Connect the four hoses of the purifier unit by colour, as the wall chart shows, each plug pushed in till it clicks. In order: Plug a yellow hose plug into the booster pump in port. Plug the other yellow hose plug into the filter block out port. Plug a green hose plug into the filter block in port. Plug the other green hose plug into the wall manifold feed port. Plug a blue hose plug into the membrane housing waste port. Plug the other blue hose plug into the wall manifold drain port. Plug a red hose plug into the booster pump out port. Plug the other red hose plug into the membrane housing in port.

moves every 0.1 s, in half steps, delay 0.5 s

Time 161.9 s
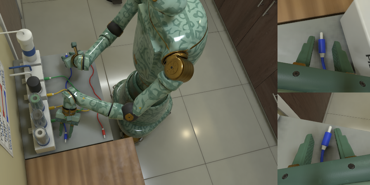C563 R453878479451566557576500565040e518844509 L462877361489573433401501517035e539834382

R500500500500502500460 L501500501499500501465
hold
R500498500500500500500
R501500501
hold
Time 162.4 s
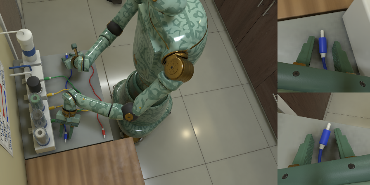C563 R453880479451566557576500565040e517844510 L462879361489573433401500517035e539834382

hold
hold
hold
R503476503500496500500 L519480506500504500500
R506454503500490500500 L539460514500512500500
R510444501500480500500 L556448525500522500500
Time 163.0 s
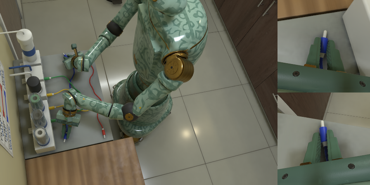C563 R453880479451566557576500565013e517844509 L462879361488573433401500517013e539834382

R513446501501472501500 L568446536501532499500
R516452504503468500500 L571450547500534497500
R517456505501468499500e496506548 L570454557499534499500e567520483
R516462506500468500500e492502553 L563458567499534499500
R513466507500468500500 L558460576501534499500
R512472505500468500500 L549466586501534499500
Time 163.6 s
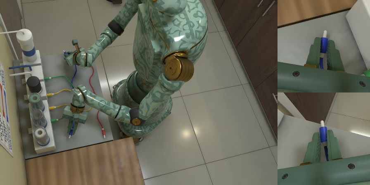C563 R455870479444567550567501575013e520847514 L472870367478574436405499532013e552839377

R506478505500468500500 L535470595501534499500
R499482504500468500500 L520476603501536499500
R494486503500468500500 L504480607500536500500
R489492503500468500500 L484488608500536500500
R483498503500468500500 L467494606501536499500
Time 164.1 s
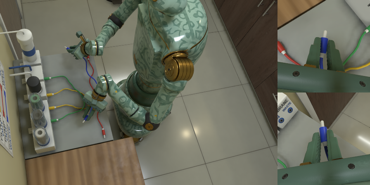C563 R459860481432567531541500591013e518847528 L488859385459574446420500560013e566844377

R475506501500468497500 L450500598503534500500
R467512497500468497500 L438506590503532500500
R460516496499466499500 L427514579503532500500e419460493
R453522495499466499500 L418518568503532500500
R445530492499466499500 L410524553503530500500
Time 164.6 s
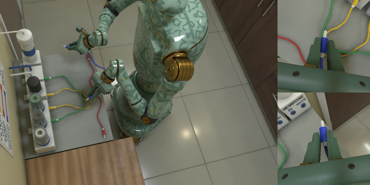C563 R456857481426566510513500599013e510840544 L487855413445574462443501582013e561847387

R439536490497470500500e471456528 L405528538503526500500
R433542487499478501500 L402532521503516500500
R433548487500486500500 L405534508
R444544487499492499500 L423528497
R461532492 L445520492503502503500
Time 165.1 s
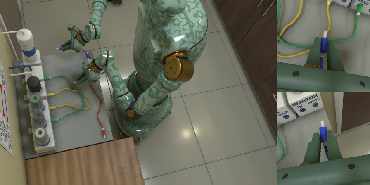C563 R445863480427567488483499599013e500828558 L467859433438575478468501595013e541838387

R481516494 L471510493
R494504497
hold
hold
L499500499
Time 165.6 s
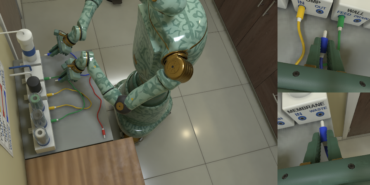C563 R430874477429568479471500596013e495824555 L446867435436575483475500597013e530829390

hold
R497500494
R494500492 L501498501
R490500493
R486498495
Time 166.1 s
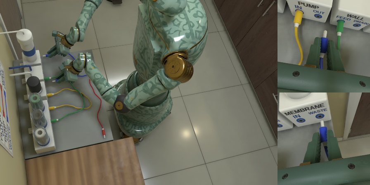C563 R429875477429567479471500596013e495824555 L445868434436575484475500597013e529829390

R483498495
R480496495
R480496492
R477494492
R477496492
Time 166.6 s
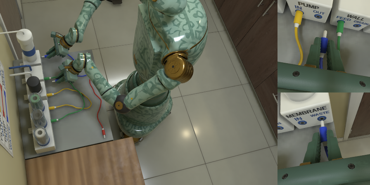C563 R427875475429567479471500596013e494824553 L445868434436575484475500597013e529829390

R476496491
R477496492
hold
hold
R494496497
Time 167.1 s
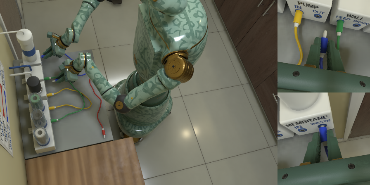C563 R423875475430569479471500596013e492823550 L445867435436575484475500597013e529829390

R503498500
R503498500
R503498500499500501520
hold
hold
hold
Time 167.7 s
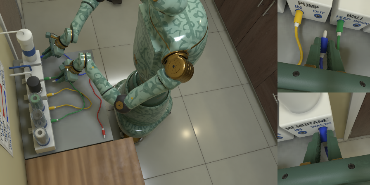C563 R422875474430568479471500596013e492823550 L445868434436575484475500597013e529829390

R501496501
R507478501
R514456505
R532440519501502501500
R554436530500506503523 L500498503
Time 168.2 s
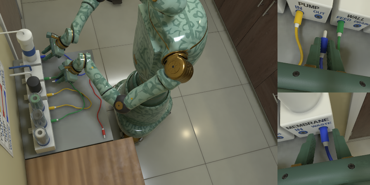C563 R422875474429568479471500596033e493823550 L444868434436575484475500597013e529829390

R567440543500506503500 L492492517503500500500
R571448550500506503500 L482486535506500500500
R574456555 L471490552509500502500
R577462558500506500500 L464498559510500504500
R579470559501506501500 L464514557513498504500
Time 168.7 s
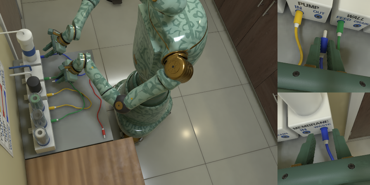C563 R427865477429567480473500596033e494821557 L444868434436575484475499597014e529829390

R574478558500508503500 L465526549513498504500
R558496546500508503500 L476532532511500502500
R539510531500506503500 L485530516510502504500
R520512516 L493518505
R509504505500502500500 L499506501503500500500
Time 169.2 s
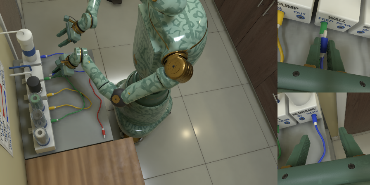C563 R447853491426565483478500597056e502817573 L438867446435575489475493597014e524826401

hold
hold
hold
hold
L497504497500500497500
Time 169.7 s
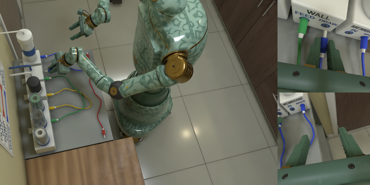C563 R458852499424564486482500598056e508816579 L433873451433574495475485596014e523825406

L493506493500500494500
L487504493
L486500495
L483498495
L479496494
L477498492
L476498491
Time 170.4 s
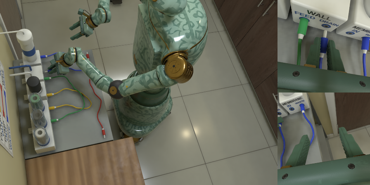C563 R458852499424564486482500598056e508817579 L432874451435576495475485596014e522825407

L477498492
L474498493
L480498492
L481498494
hold
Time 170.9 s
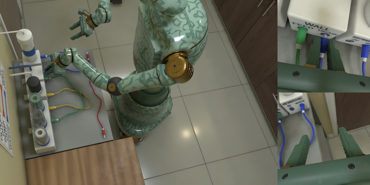C563 R458852499424564486482500598056e508817579 L427874450437577495475485596014e519821410

hold
L493498496
L500500497
L501500499
L501500499500500503519
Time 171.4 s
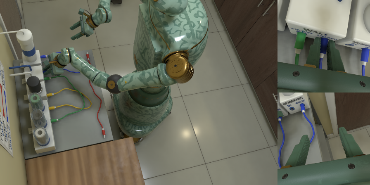C563 R459852499424564486482500598056e508817579 L426874449438578495475486596014e518820411

L499500499499500501500
R500500500 L500500500
hold
L501496499
R507502495501508499500 L503478497
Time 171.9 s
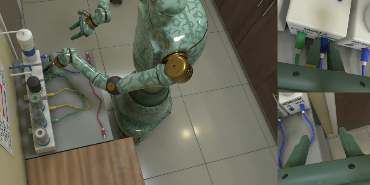C563 R458852499424564486482500598056e507817579 L426874449436577495475485596015e519821410

R511506491501514499500 L507460493500498500500
R517508488500520500500 L521460484499486499500
R518508487499522499500 L533468476496474499500
R514506491499516499500e485512469 L526482481494478500500
Re463468490 L510492493497490500500
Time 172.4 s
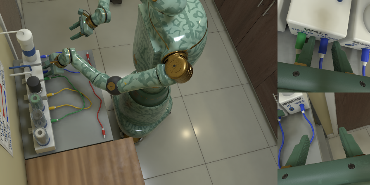C563 R458853499424564488484500599056e507818578 L426873449436576495475486596033e519821409

Re452448499
R500500503501500499500e455446499
Re456446495
Re459444492
Re461446489
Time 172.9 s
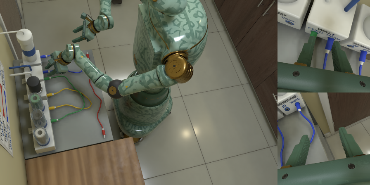C563 R462854497424565498498501600056e504822570 L431866445437576484462488592033e521823406

Re463444484
Re462442479
Re464440475
R503500500e465440470
R506502497501506499500e469458463 L517496488499494499523
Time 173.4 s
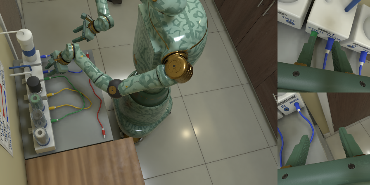C563 R461854497424565498498501600056e493808569 L431866445437576484462488592033e521823407

R512506492501516499500e478496456 L548490460496480499500
R519510488500522497500 L574484435496470499500
R522510485500526497500 L583486422496468499500
R521510484501526499500e486528444 L583490419493470499500
R521512484501524499500e488522442 L582494420493472499500
